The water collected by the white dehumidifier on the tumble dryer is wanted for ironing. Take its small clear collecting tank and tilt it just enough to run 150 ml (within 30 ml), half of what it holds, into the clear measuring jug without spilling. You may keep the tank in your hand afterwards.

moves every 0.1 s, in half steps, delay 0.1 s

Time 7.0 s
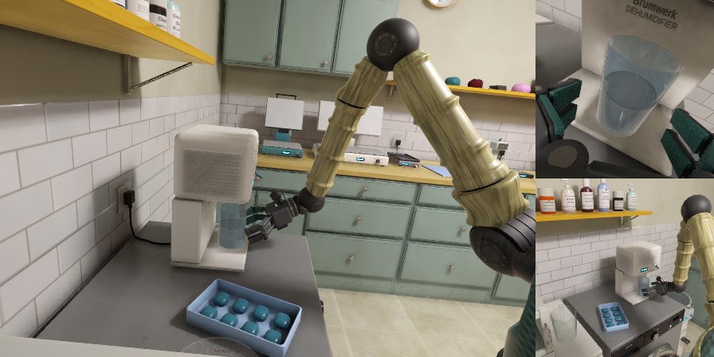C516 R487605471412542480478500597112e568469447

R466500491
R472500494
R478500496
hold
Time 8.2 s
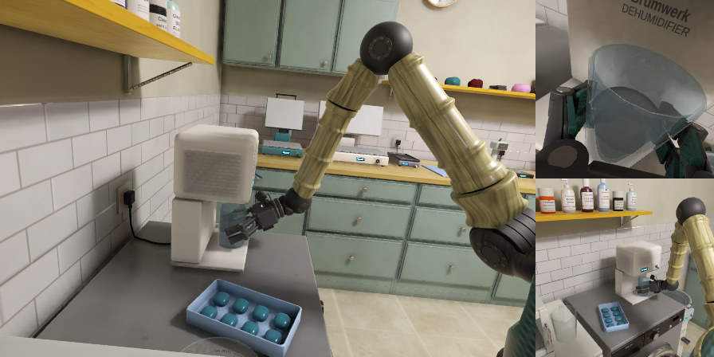C516 R479605469412542480478500597082e565471446

hold
R500500500
R500500500500500500504
hold
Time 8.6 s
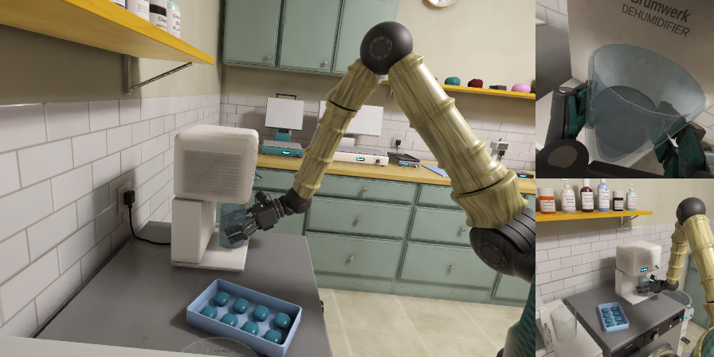C516 R479605469412542480478500597082e565471446

hold
R501498498
R506490499
R516480499
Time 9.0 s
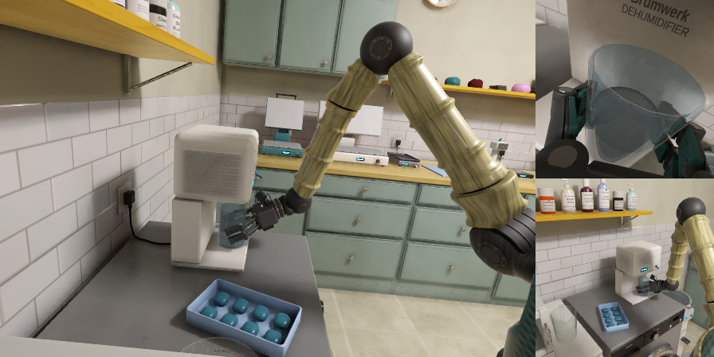C516 R479605469412542480478500597082e566470446

R538478497
R562480495
R582484495500496500500e516480479
R593490491500490500500e501488466
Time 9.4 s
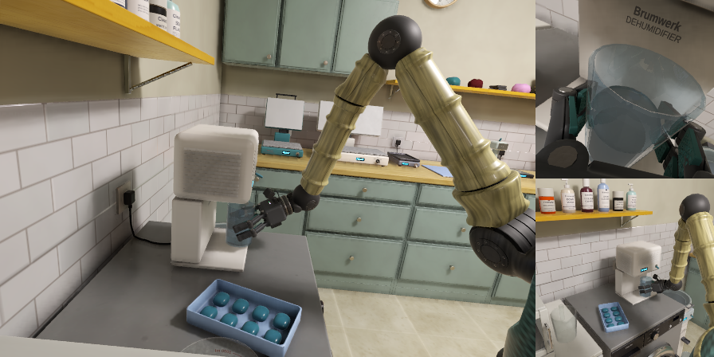C516 R489601469412542479477500597082e571465443

R582494480500478500500e506494489
R564494474502468501500e495502491
R547492468500464500500e478510476
R536492457500462500500e482508481
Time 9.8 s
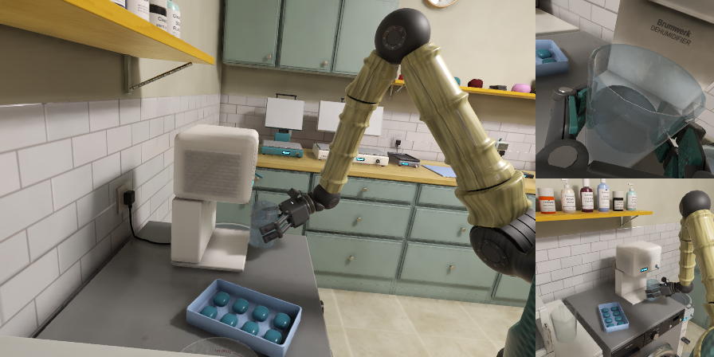C516 R506600465417542464461500592082e569465439

R529490449500462500500
R526488447500462500500
R518484438500462500500
R512480426500462500500
